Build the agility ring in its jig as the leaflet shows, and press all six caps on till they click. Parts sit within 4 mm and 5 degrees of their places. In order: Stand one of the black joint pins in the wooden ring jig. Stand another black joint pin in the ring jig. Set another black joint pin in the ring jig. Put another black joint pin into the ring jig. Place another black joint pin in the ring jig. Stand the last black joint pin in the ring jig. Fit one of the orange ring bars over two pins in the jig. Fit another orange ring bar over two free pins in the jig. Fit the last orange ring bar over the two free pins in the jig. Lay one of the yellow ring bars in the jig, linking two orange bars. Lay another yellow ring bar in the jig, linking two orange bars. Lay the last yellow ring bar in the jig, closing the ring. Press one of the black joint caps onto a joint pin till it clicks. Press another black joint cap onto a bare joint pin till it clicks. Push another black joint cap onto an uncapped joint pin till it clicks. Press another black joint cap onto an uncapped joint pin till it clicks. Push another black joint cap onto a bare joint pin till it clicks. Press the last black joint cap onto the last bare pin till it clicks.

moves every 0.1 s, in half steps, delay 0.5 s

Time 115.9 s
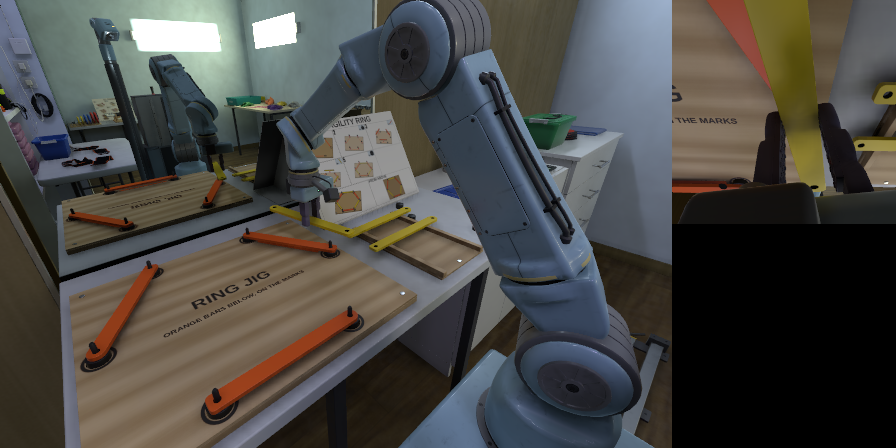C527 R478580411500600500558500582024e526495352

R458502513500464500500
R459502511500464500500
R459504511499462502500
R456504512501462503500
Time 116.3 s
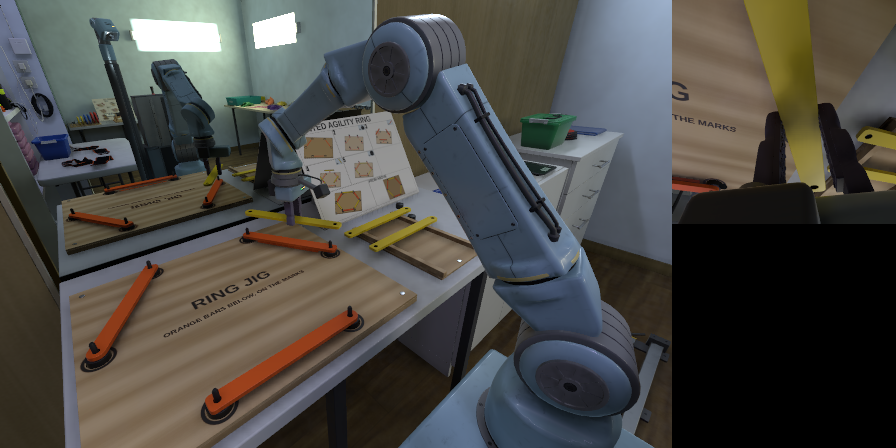C527 R467580414500600500528500596024e520501357

R453504513502462501500
R449506513500462500500
R446508514500464500500
R444508513500464500500
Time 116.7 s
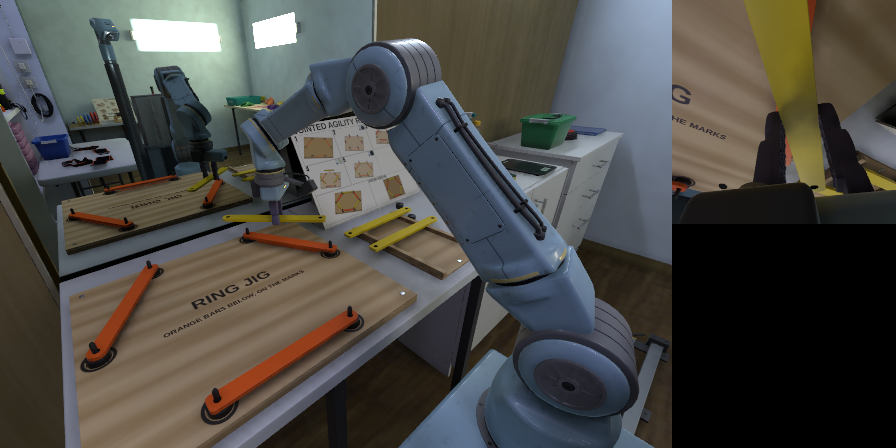C527 R458581416500600500500500600024e515506362

R443508513500462500500
R443510513500462500500
R447510512499466502500
R454508511499470502500
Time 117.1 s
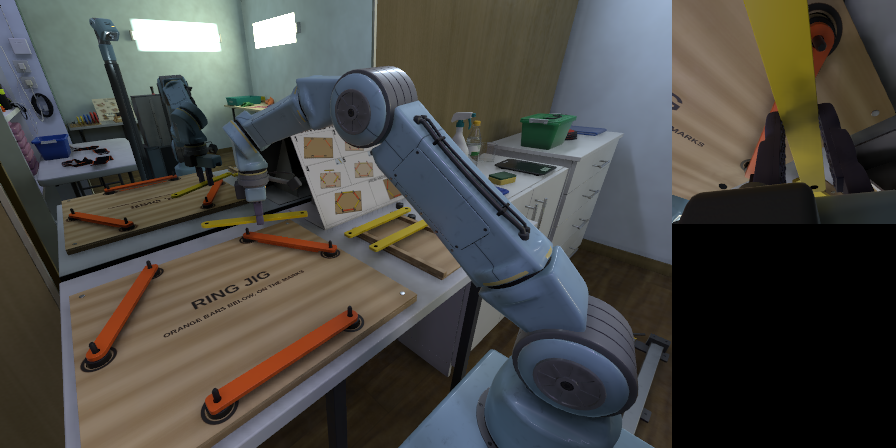C527 R447582419500600500472500596024e509515368

R466506509502478501500
R477504503502486501500
R488502502500492500500
hold
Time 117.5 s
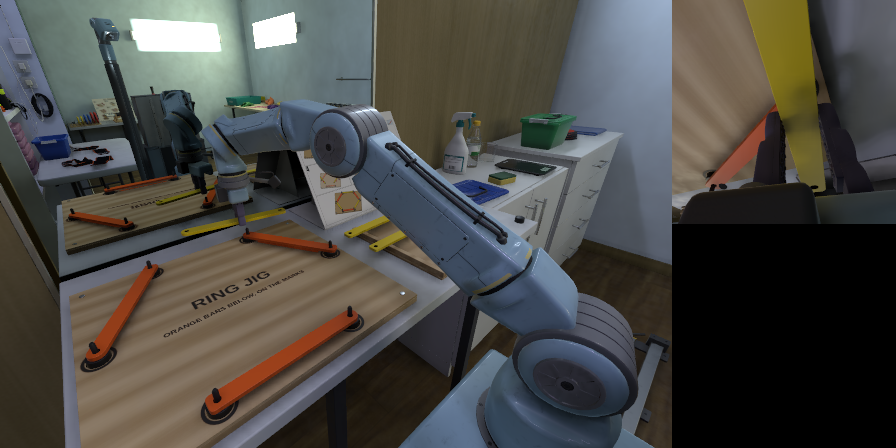C527 R436584421500600500449500586024e502525371

hold
hold
R490502478
R478504454
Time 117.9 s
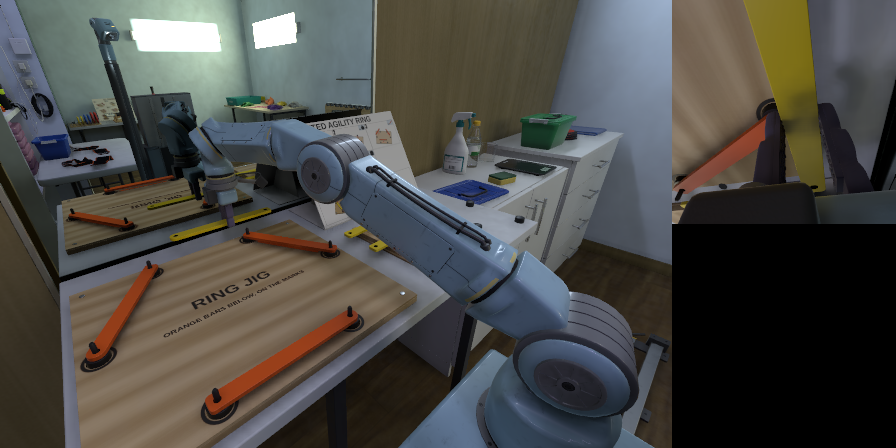C527 R429585423500600500436500577024e496537375

R468504437
R468504437
R474504448
R483504463
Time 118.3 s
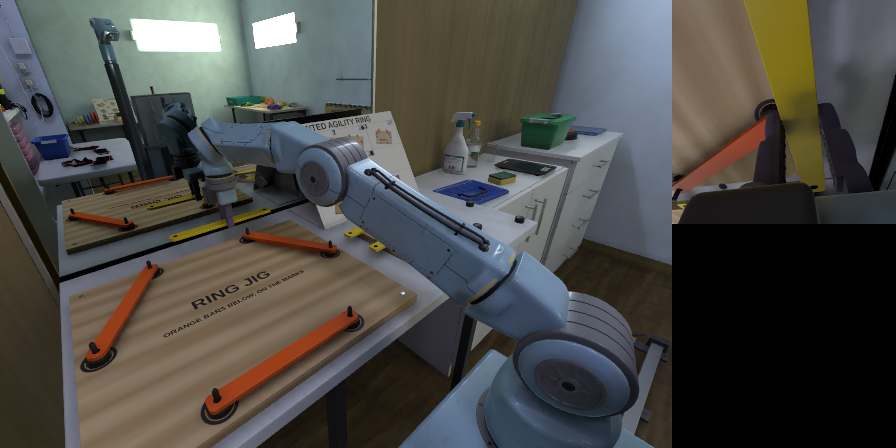C527 R429586423500600500436500577024e495538375

R490510483
R496514494
R500520500
R500522500
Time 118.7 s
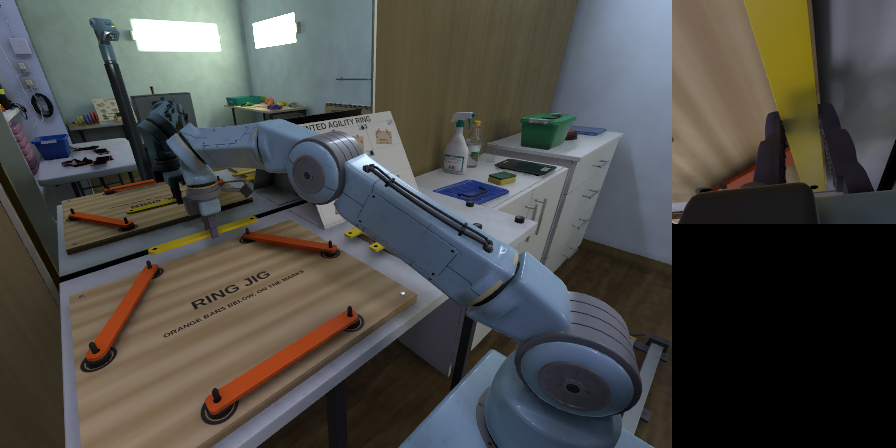C527 R423586410500600500436500577024e493534368

R500520500
R500518500
R500510500
hold
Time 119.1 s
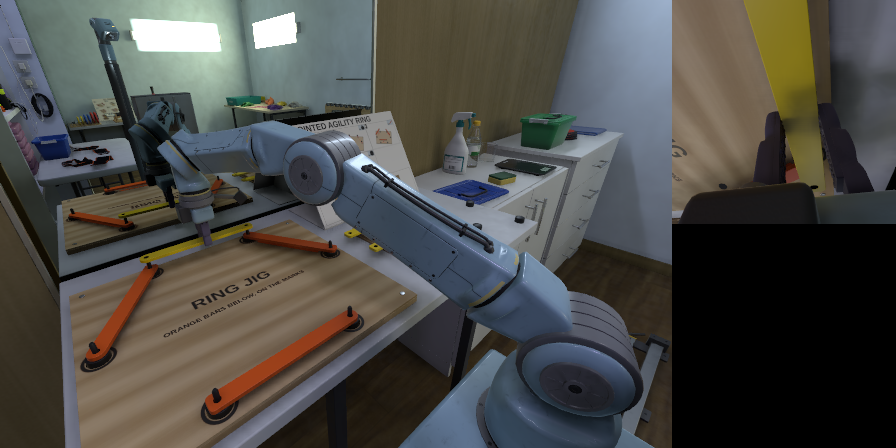C527 R421590406500600500436500577024e492533366

hold
hold
R500502500500500500510
R500502500500502500508
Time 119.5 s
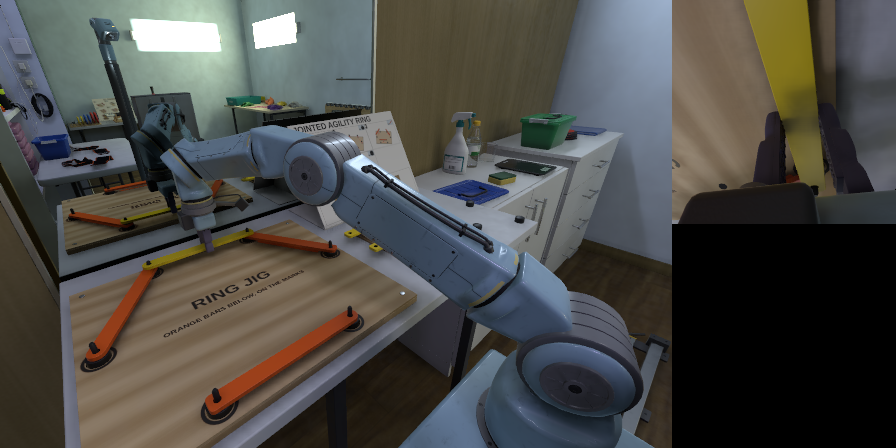C527 R421593406500600500436500577024e492534366

hold
hold
R500498500
R501492498
R502482496
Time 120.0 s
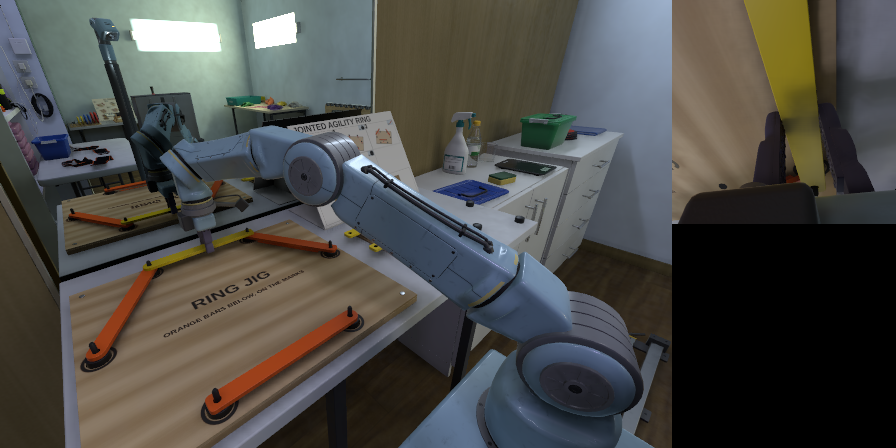C527 R421593406501600501436500577032e492534366

R502472496
R506466500
R526470506
R550478515500498500500
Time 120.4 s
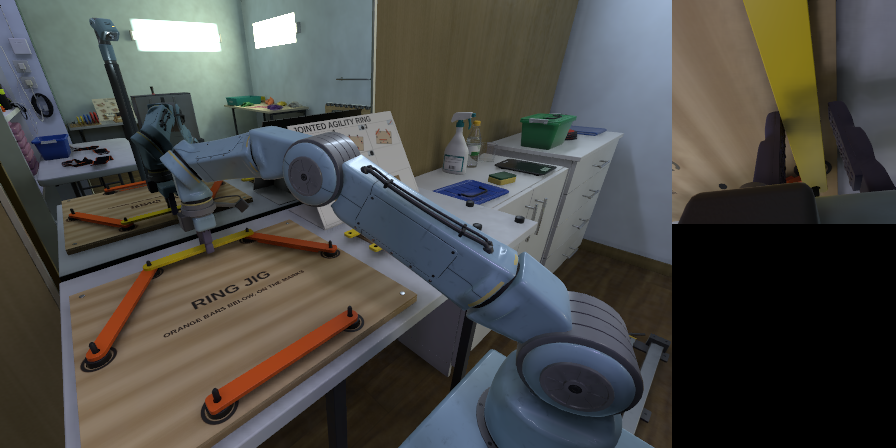C527 R421593406500600500437500577033e492534366

R576482521
R591482526
R599482527
R599488527e567438496
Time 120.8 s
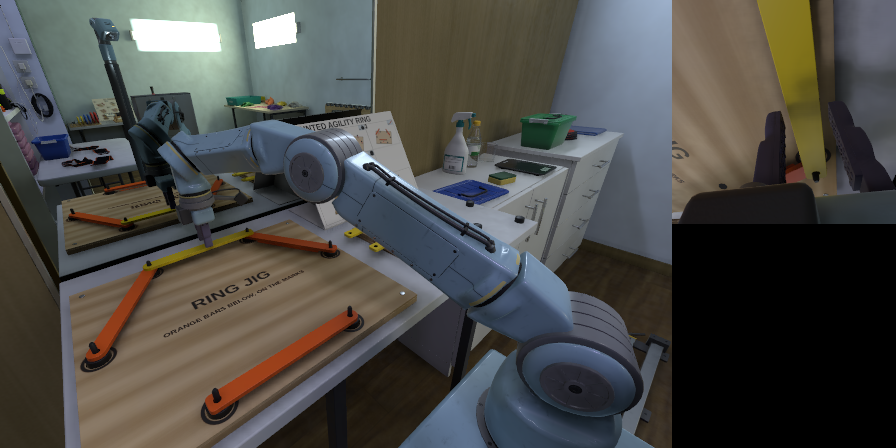C527 R422587406500600500437500577033e494529365

R599492527e562446496
R601492528e564452499
R601494528e561460500
R599496527e557464498
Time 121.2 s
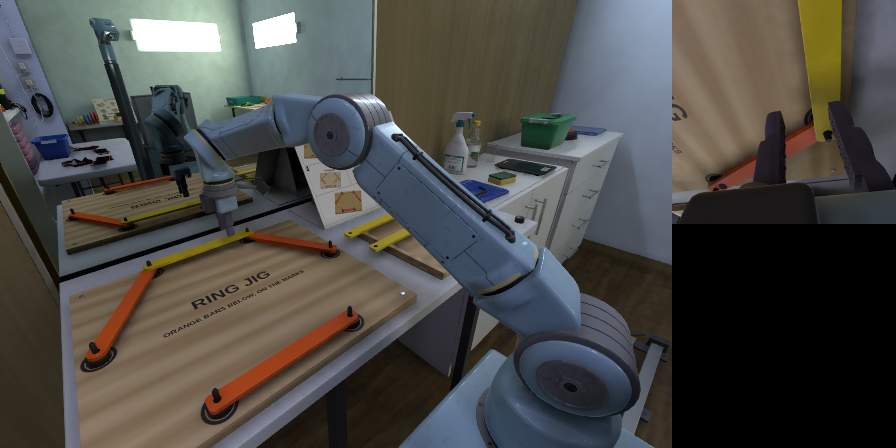C527 R439583411500600500436500577033e508514366

R599498527e555468499
R601498528e555472499
R599500529e553476498
R597500528e548480499
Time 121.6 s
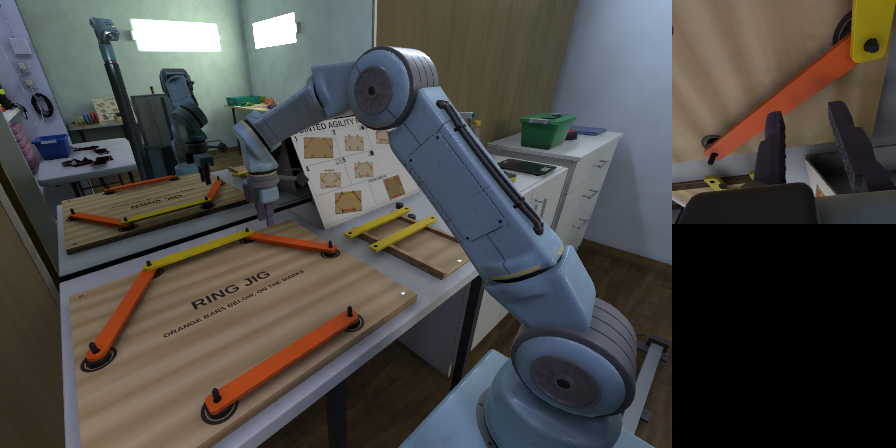C527 R461581417500600500436500577033e522503365

R599502527
R599502527
R600504529
R601506528
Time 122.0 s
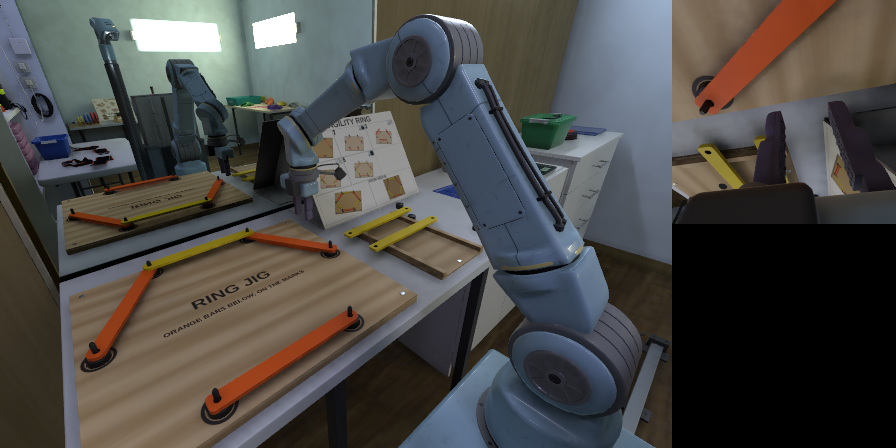C527 R483581423500600500436500577033e534497365

R599508527
R598510526
R597516528
R595518527
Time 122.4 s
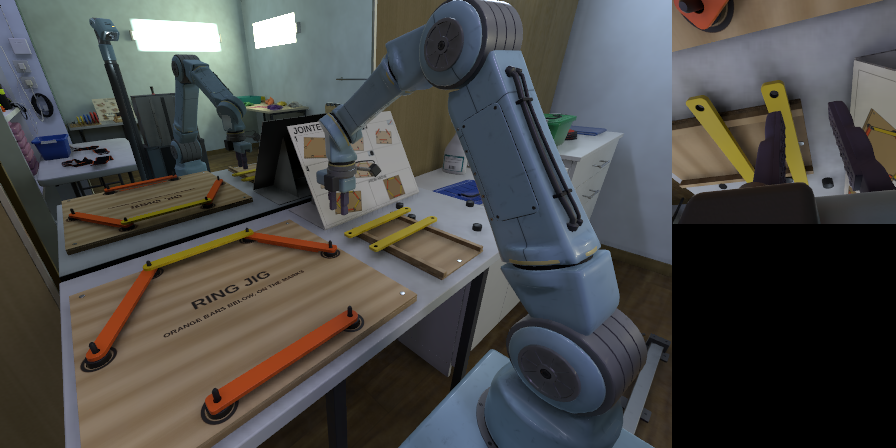C527 R505581429500600500436500577033e544494365

R585520525
R576520521
R555516514
R535512510499500502500
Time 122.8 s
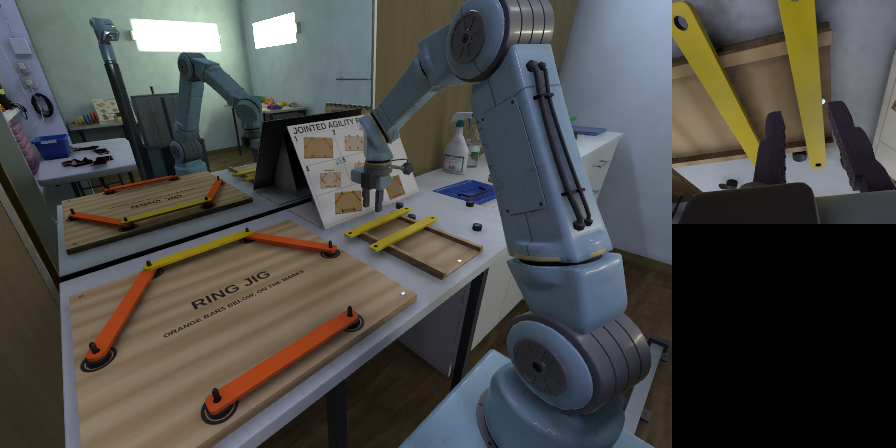C527 R524583434500600500436500577033e551493366

R517506505
hold
hold
hold
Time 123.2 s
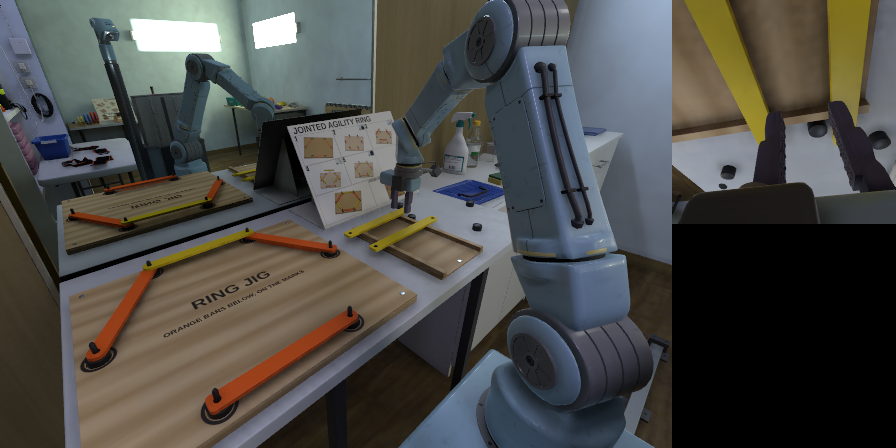C527 R545587440500600500436500577033e559494371

R477504503
R452510506
R434514507
R431512508
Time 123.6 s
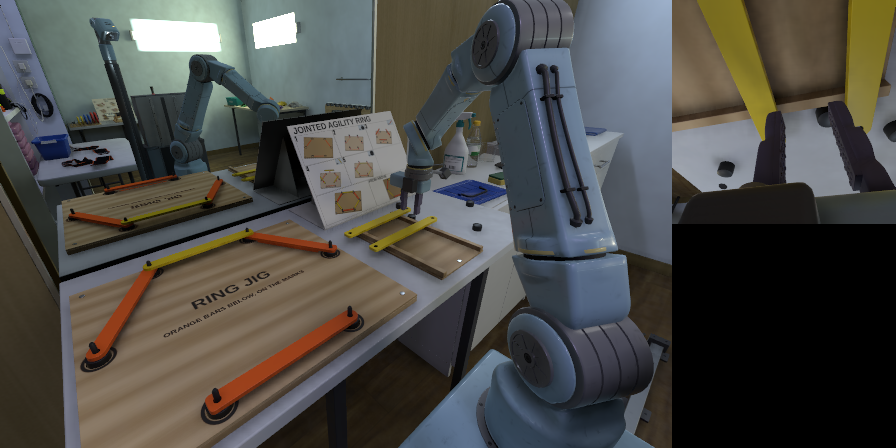C527 R548589441499600500436500577033e560494372

R442510508
R458510506
R480514502500502500500
R493520501
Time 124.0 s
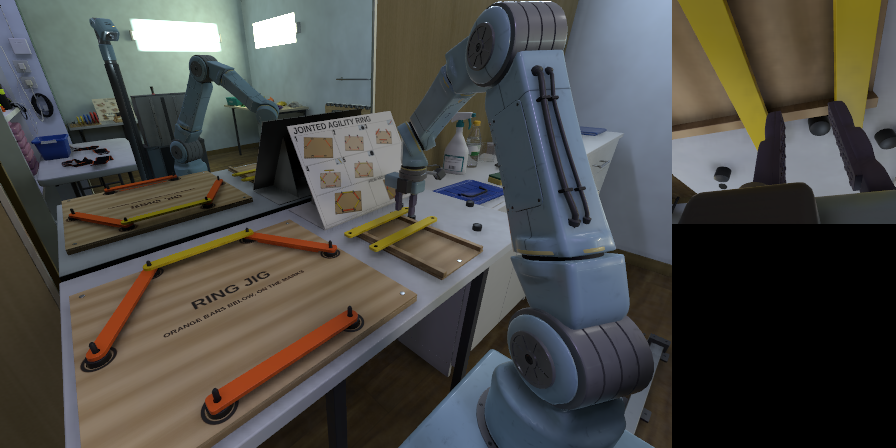C527 R541590442500600500436500577033e556496374

R499522502
R499520502
hold
R500504500
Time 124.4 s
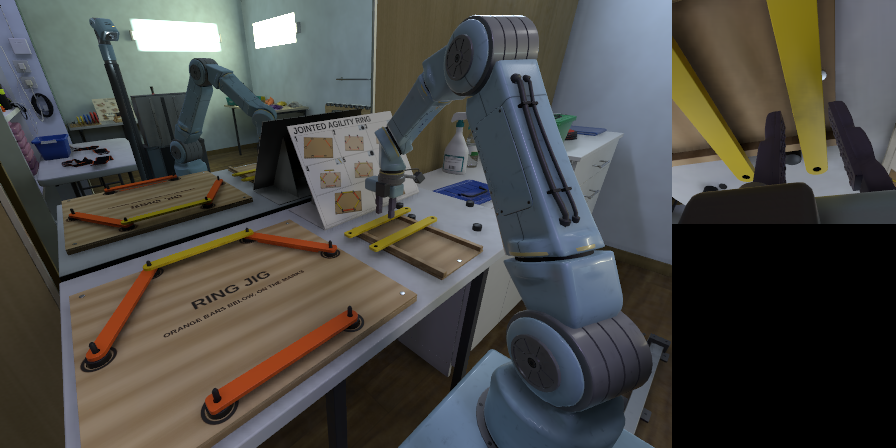C527 R530592443500600500436500577033e552498376

hold
R500500500501500498467
R499500502
hold
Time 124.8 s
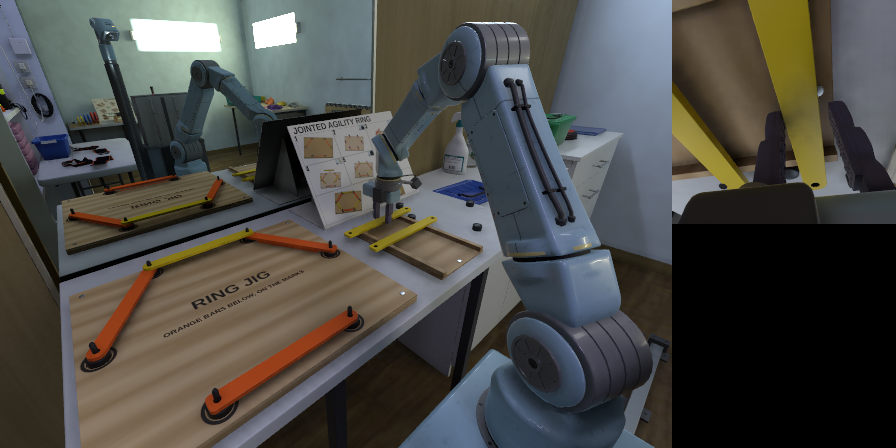C527 R530597443500600500437500577033e551500378

hold
hold
hold
hold
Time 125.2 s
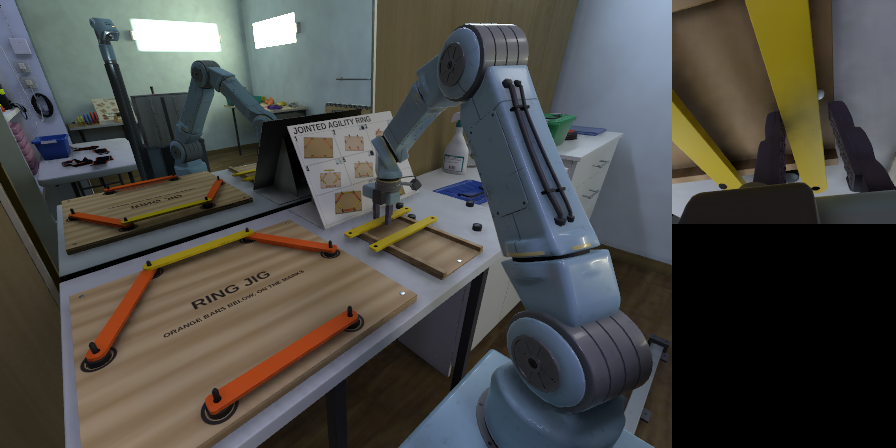C527 R530597443500600500436500577029e551500378

hold
R500492500
R500482500
R500470500
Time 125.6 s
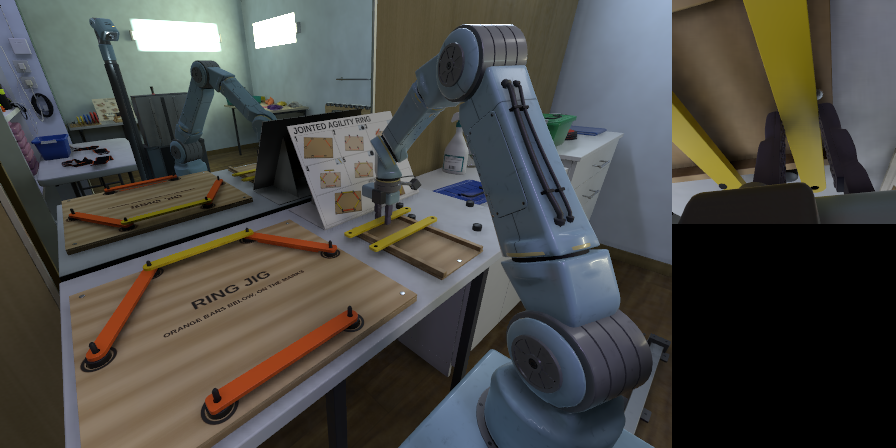C527 R530597444500600500437500577024e551500378

R497460497499498502500
R484456480499490502500
R470456463500482500500
R454458450501474498500
R450462444500470500500
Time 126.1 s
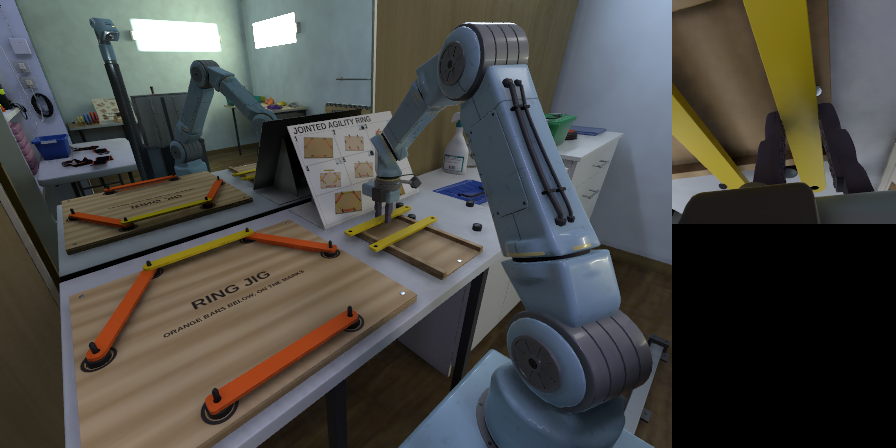C527 R530594444501600500437500577024e551499377

R449472441500466500500e490480457
R455482446500464500500
R456490451498464499500
R457496452498466499500
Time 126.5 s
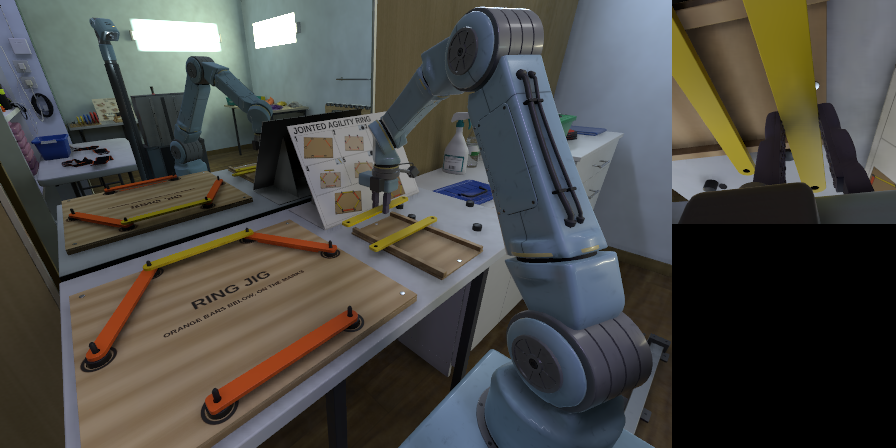C527 R525585438500600500429500571024e551494369

R457500452500466500500
R456502449500464500500
R455504448499464502500
R453508447499464502500
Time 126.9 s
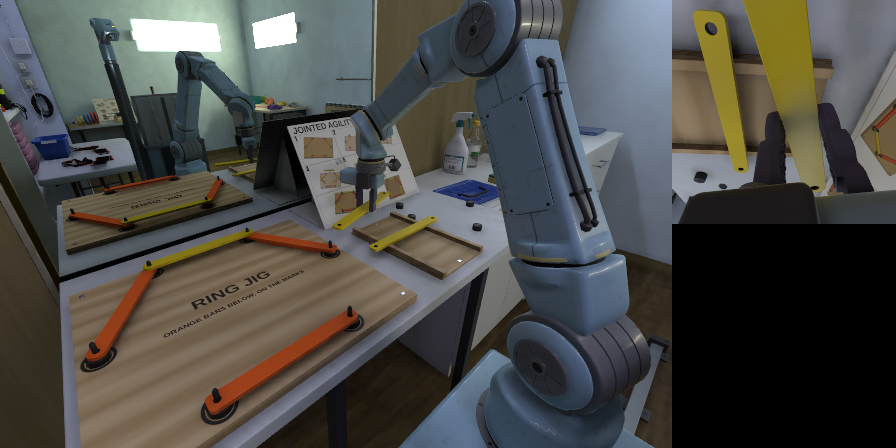C527 R514579426500600500413500550024e550490361

R454510446500466500500
R452514445500466500500
R455516448500468500500
R460516455500472500500
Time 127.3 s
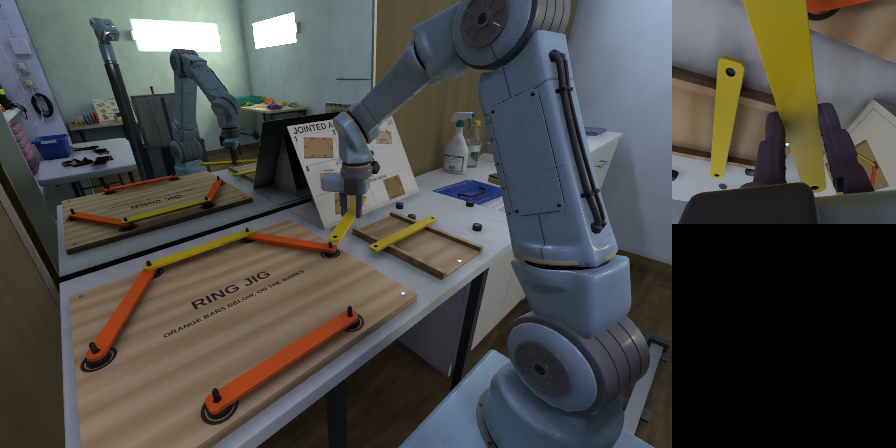C527 R505580415500600500403500525024e548489357

R469512465500480500500
R480508476500486500500
R489504489
hold
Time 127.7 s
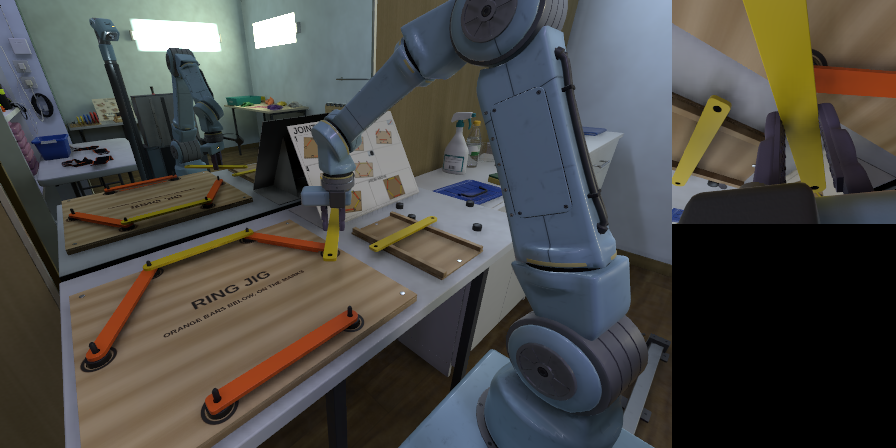C527 R494582403500600500400500499024e546489355

hold
hold
R513502479
R529506456
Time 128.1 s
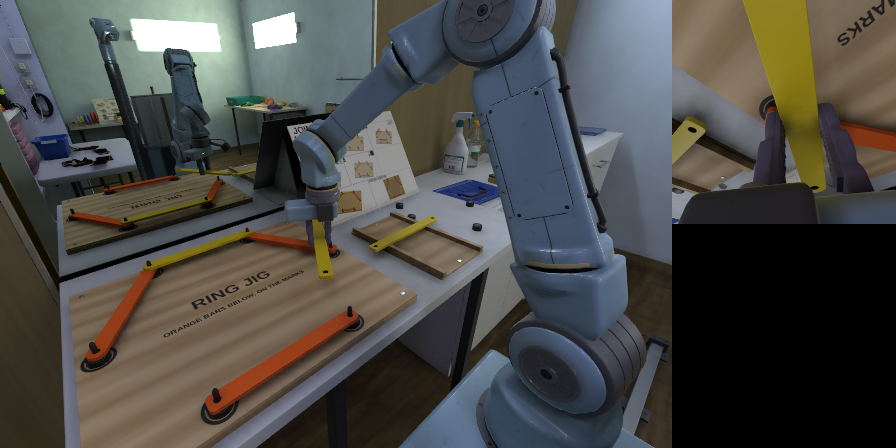C527 R488585397500600500401500485024e543489354

R538506440500498500500
R539506438
R533506449
R521506465
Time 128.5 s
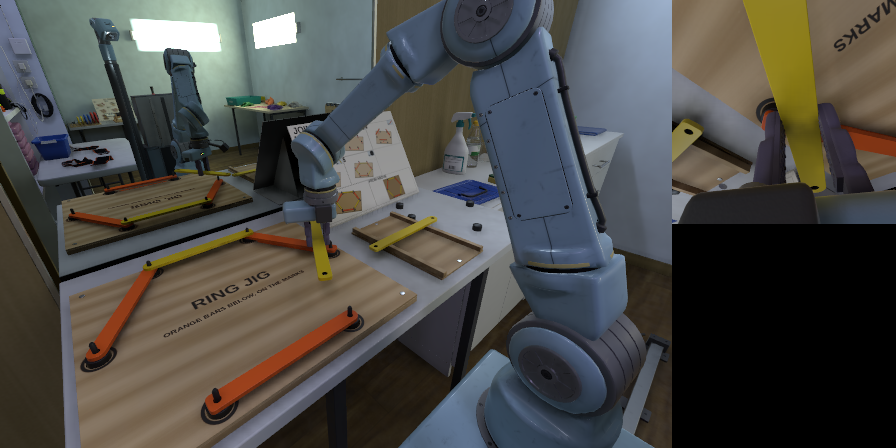C527 R488585396500600500401500485024e543489354

R510510482
R503514493
R500520500
R499522502
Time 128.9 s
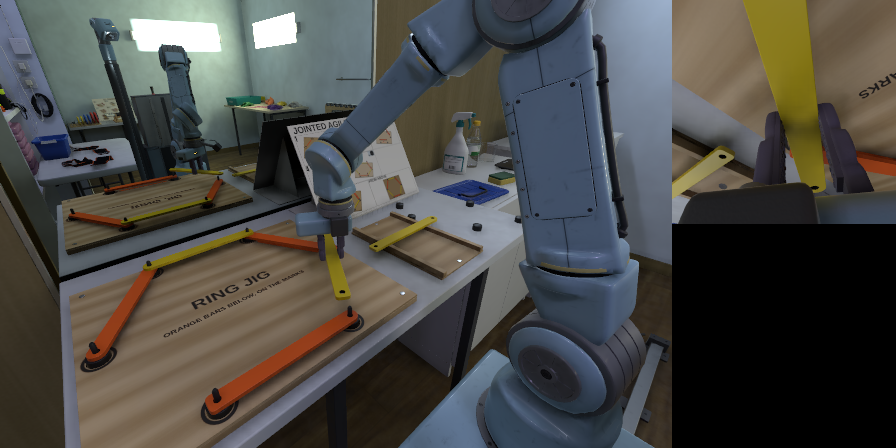C527 R496586384500600500401500485024e549485346

R500520500
R500518500
R500510500
hold
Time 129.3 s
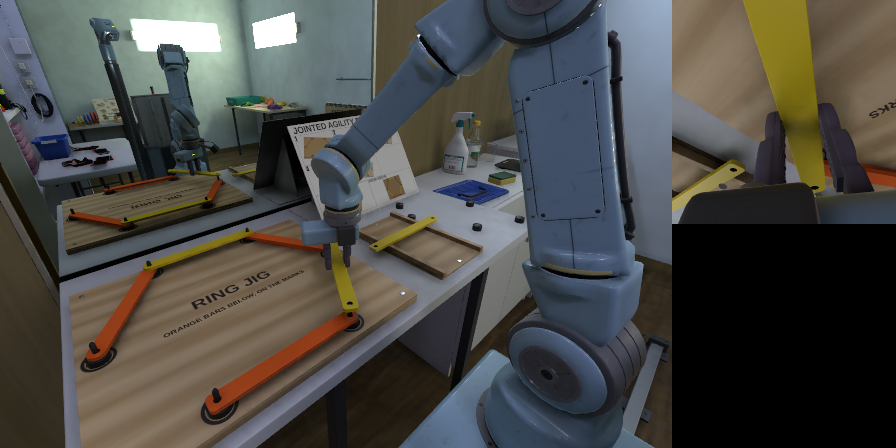C527 R498589380500600500401500485024e549485344

R500502500
hold
R500502500500500500510
R500502500500500500508
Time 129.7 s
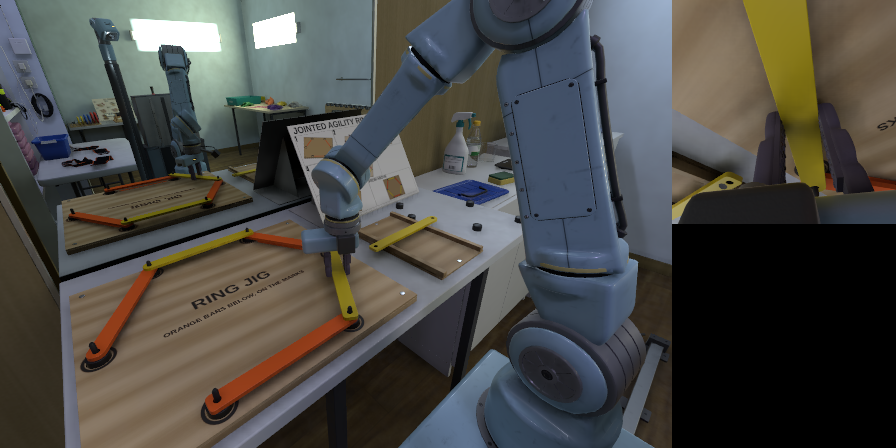C527 R498593380500600500401500485024e548485346

R500502500
hold
R502498501
R502492501
R504484502
R502474501
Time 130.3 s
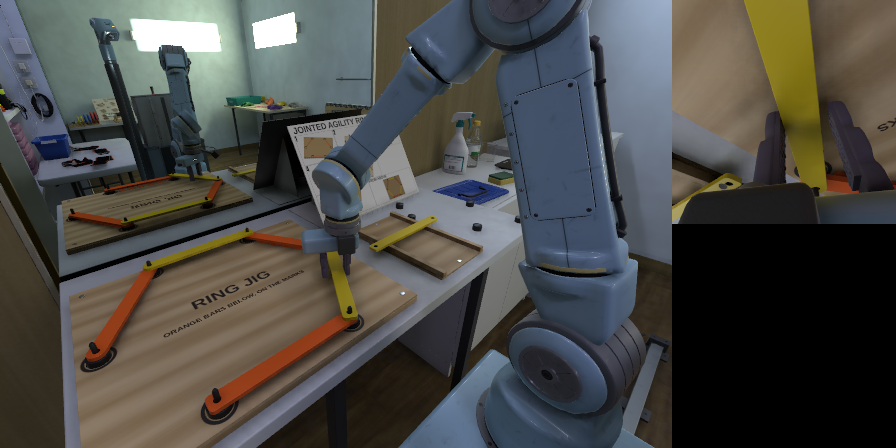C527 R498593380500600500401500485035e548485346

R506466502
R524470515500506500500
R546478530500514500500
R564482544500522500500
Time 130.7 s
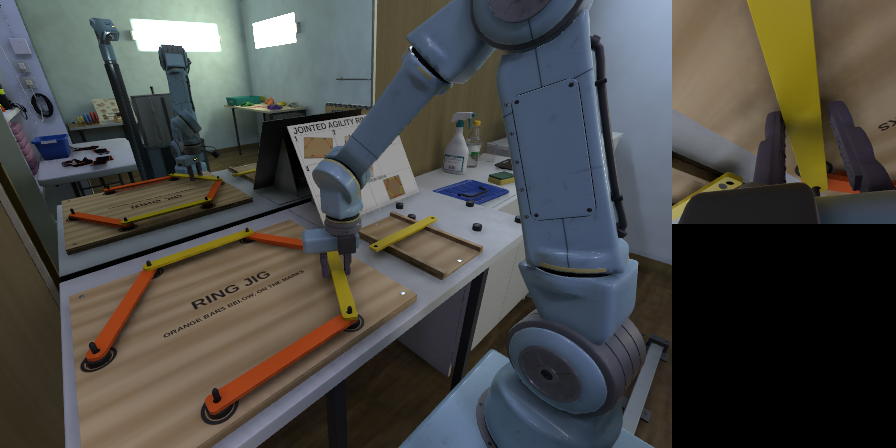C527 R499592380500600500401500485033e549485345

R574480551500528500500
R576484552500534500500
R572490550500536500500
R569494549500538500500
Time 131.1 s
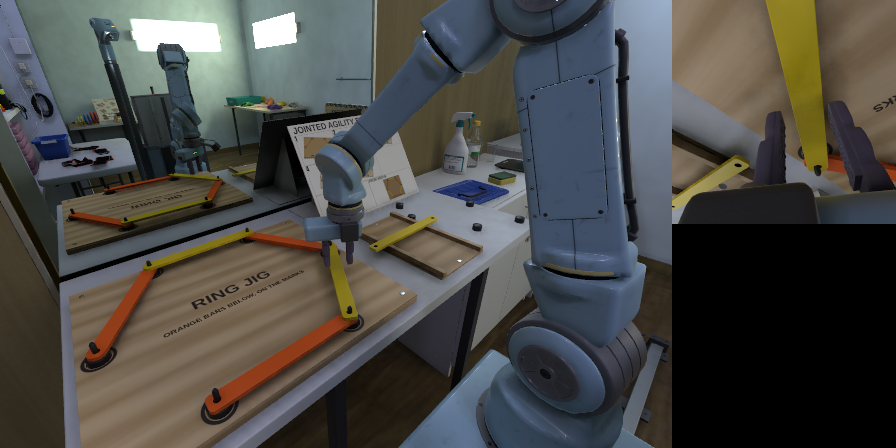C527 R502586383500600500401500488033e554483341

R567496546500538500500
R566498543500536500500
R567502546499536497500
R569506547499536497500
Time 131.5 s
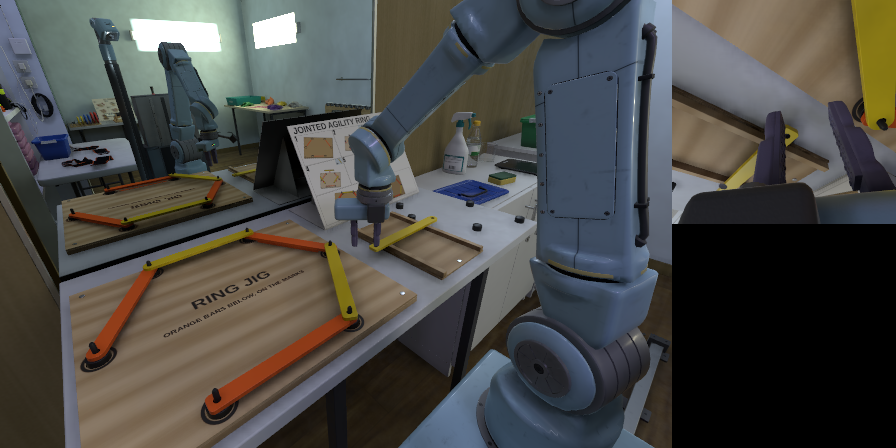C527 R516582392500600500400500507033e558482340

R569508549500536500500
R572512550502536501500
R574520551500536500500
R569524549500534500500
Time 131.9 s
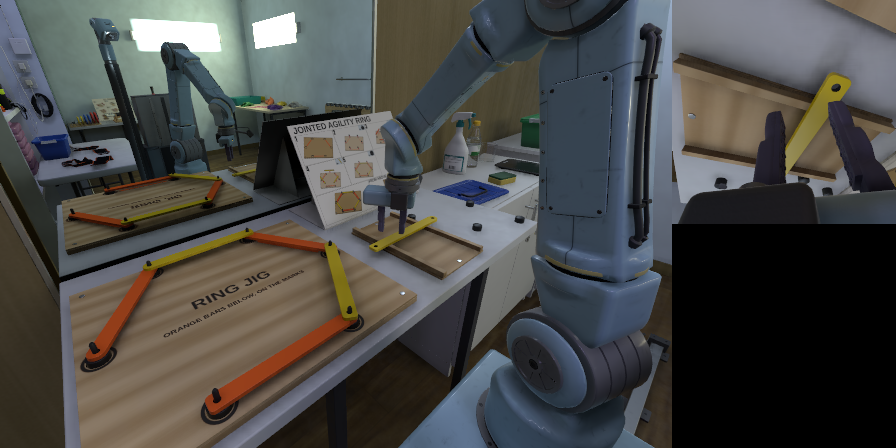C527 R531581402499600500406499534033e561482342

R562524544500530500500
R547520533501522498500
R533514520501514498500
R517506511
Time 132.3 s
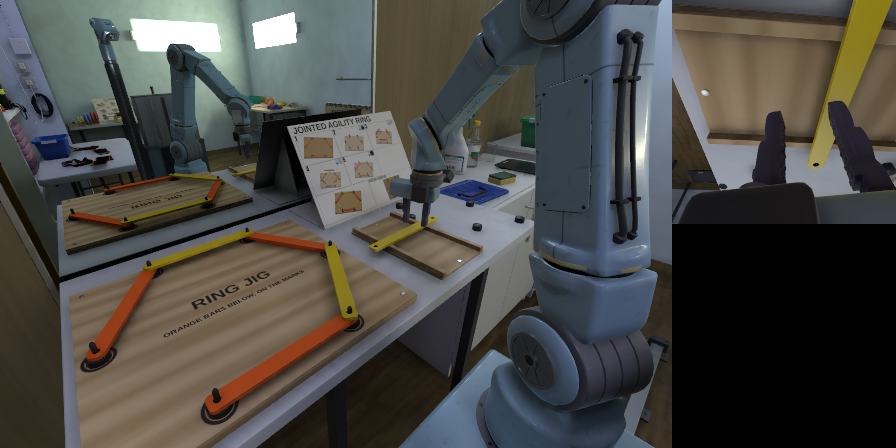C527 R547583413500600500419500559033e563484348

hold
hold
hold
hold
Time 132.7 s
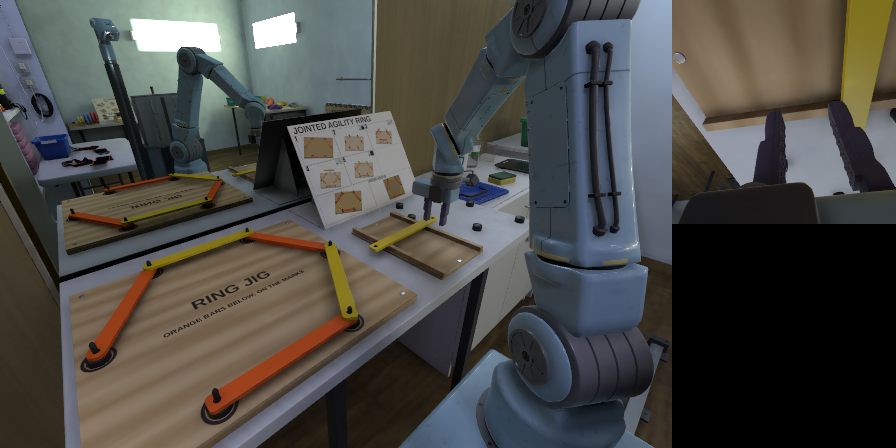C527 R561588423500600499435500576033e565487358

hold
R478504501
R453508504
R436512508
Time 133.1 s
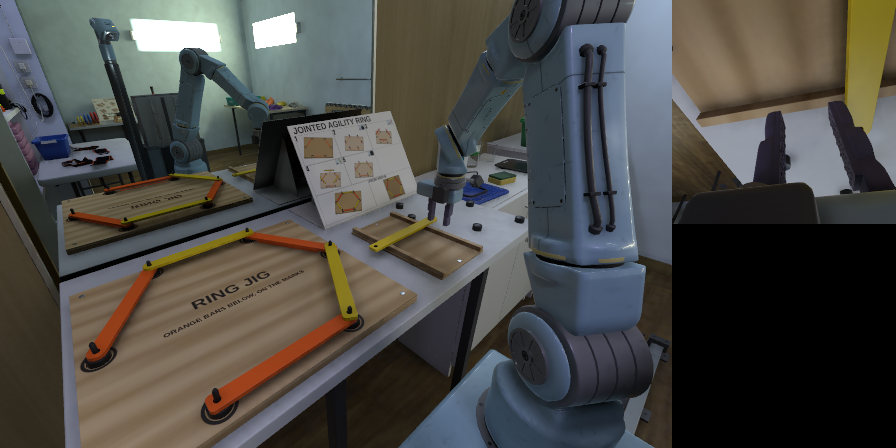C527 R563589424500600500436500577033e566487359

R431512508
R442510508
R458508506
R481512503
R493520501
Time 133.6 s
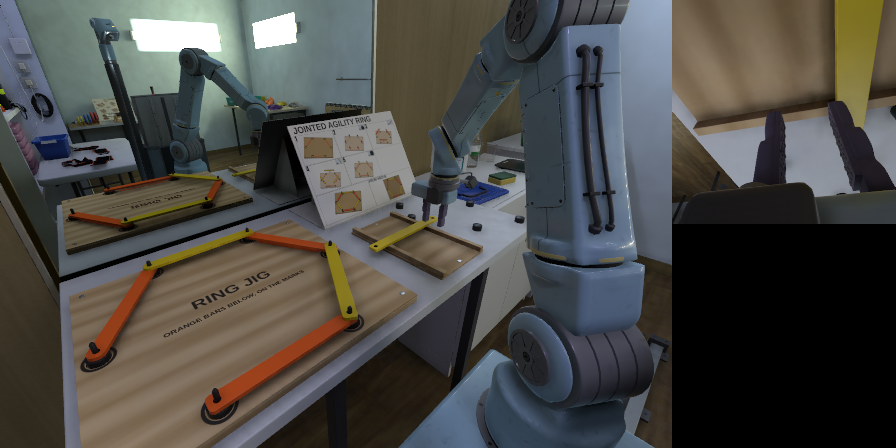C527 R556590424500600500436500577033e562488360

R497524501e488506512
R499520502
R500512500
hold
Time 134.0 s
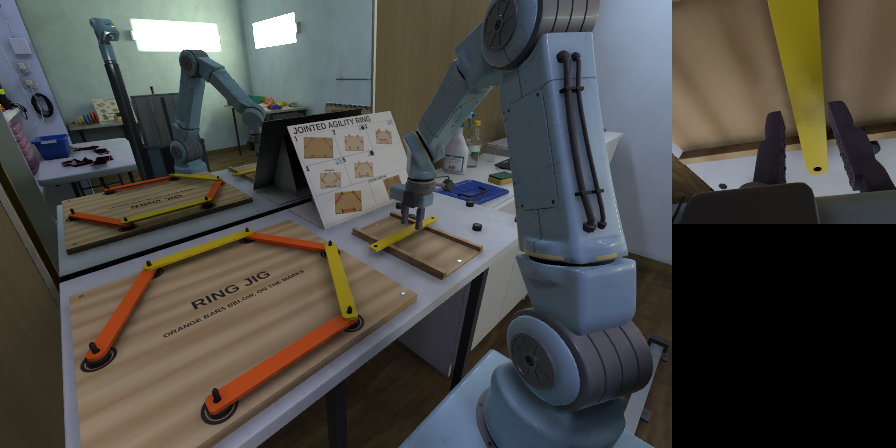C527 R545592426500600500436500577033e559490363

hold
R500498500500500500467
R499500502
hold
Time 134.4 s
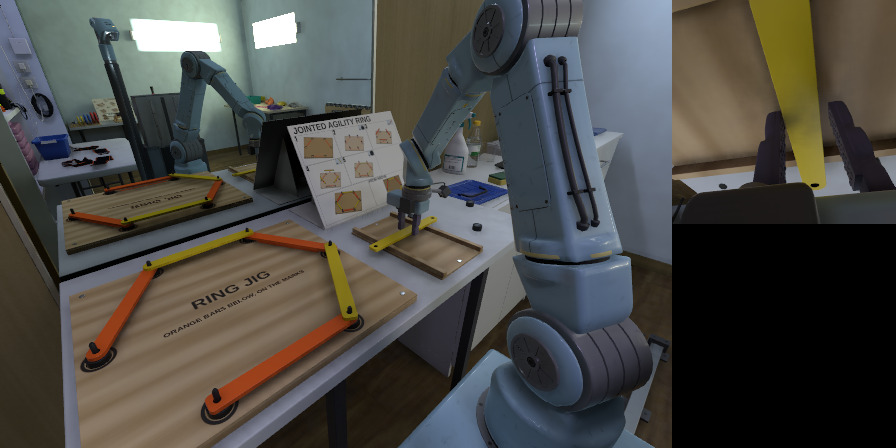C527 R544597426500600500436500577033e557491366

R499500502
hold
hold
hold
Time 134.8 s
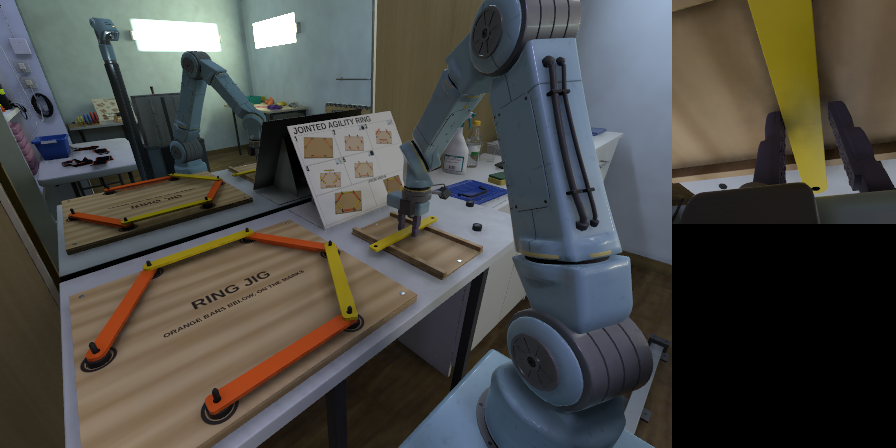C527 R544597426500600500436500577026e557491366

hold
R500492500
R500484500
R500470500
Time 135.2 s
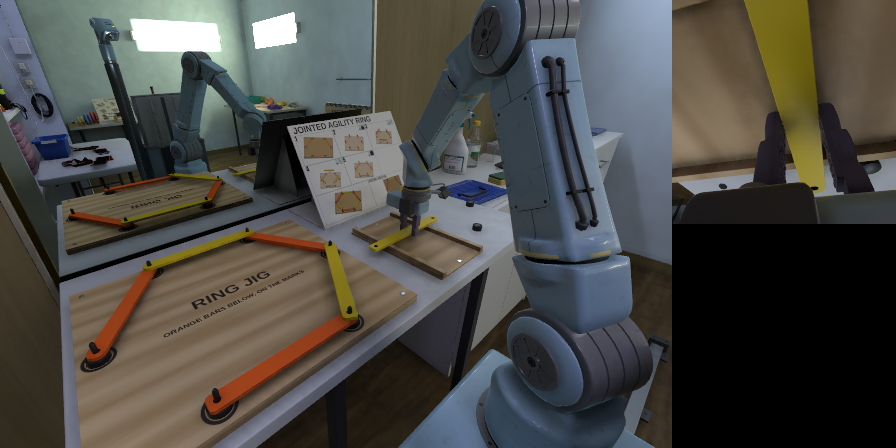C527 R544597426500600500436500577024e557491366

R497460497500502500500
R482456477500504500500
R464460457500508500500
R448460439500512500500
R438462426500516500500
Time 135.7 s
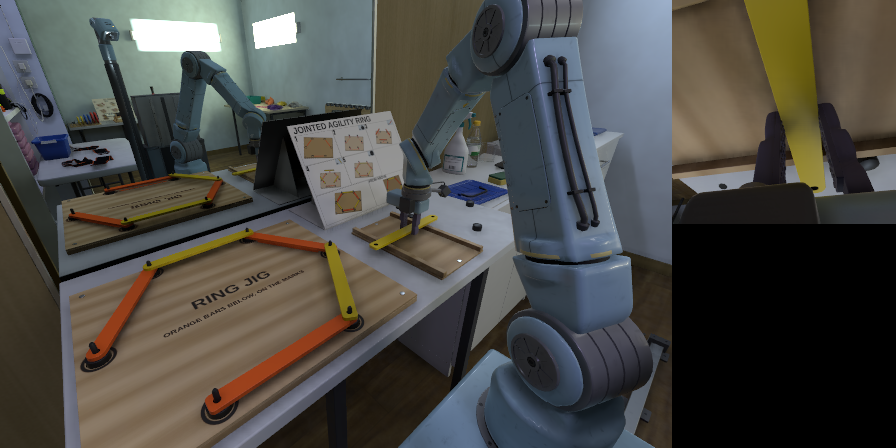C527 R544595426500600500436500577024e557491365

R433472422500520500500
R431480417500524500500
R431488417500526500500
R427492415500526500500
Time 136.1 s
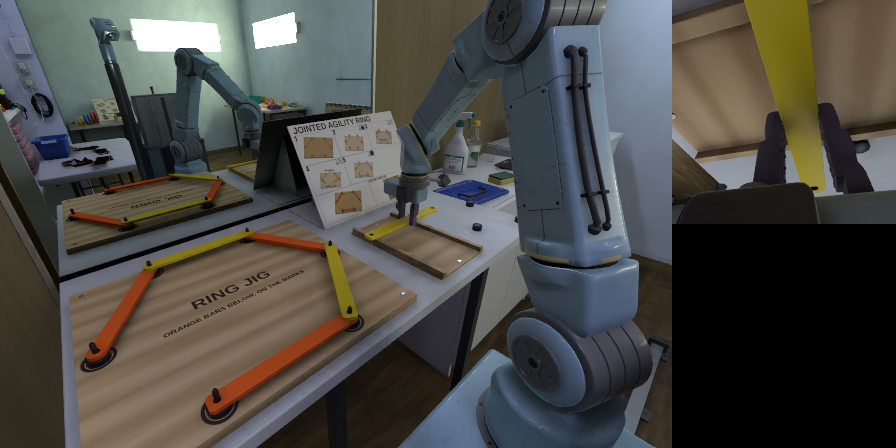C527 R539585420500600500440500580024e557486353

R428496418497526501500
R428496418497526501500
R429496416500526500500
R427498415500526500500
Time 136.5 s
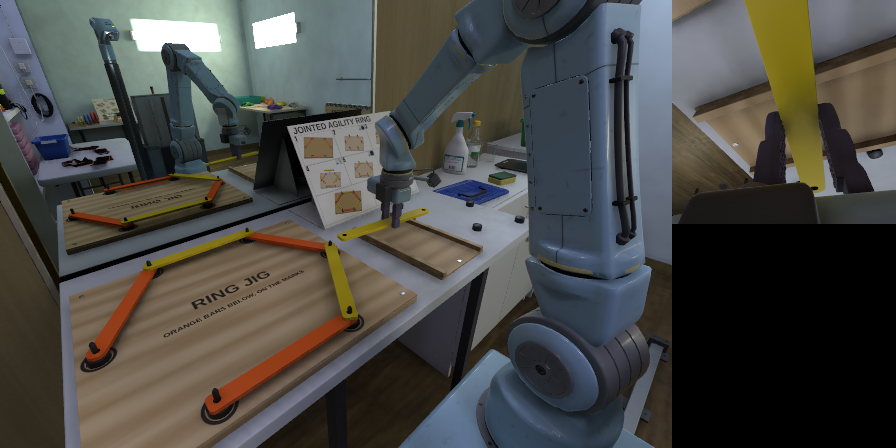C527 R526580405500600500451500587024e557483343

R428500418500526500500
R428500418500526500500
R429502416500526500500
R429504416500526500500
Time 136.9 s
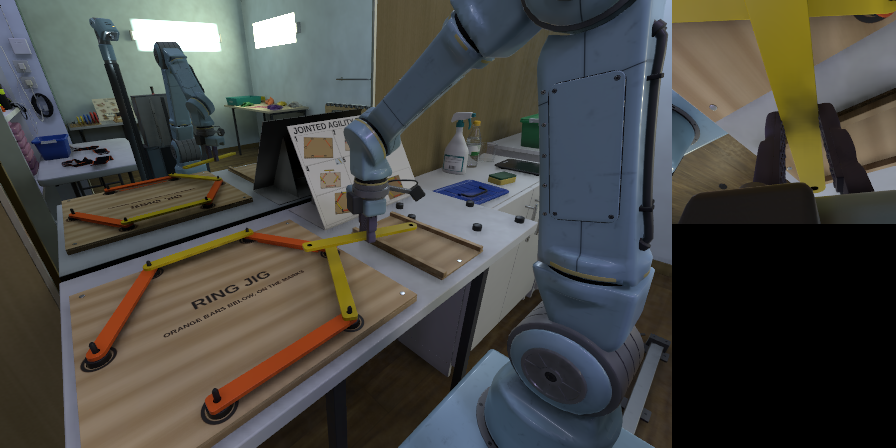C527 R508578384500600500471500596024e556481334

R428504418499526502500
R428504418499526502500
R428506418500526500500
R428508418500526500500
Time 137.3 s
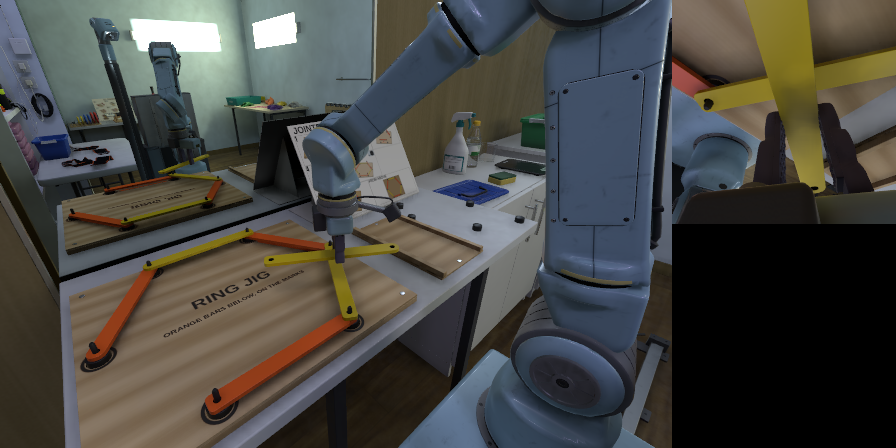C527 R492578366500600500491500600024e551482332

R428510418499526502500
R430514420499524502500
R434516424500520500500
R444516433500516500500
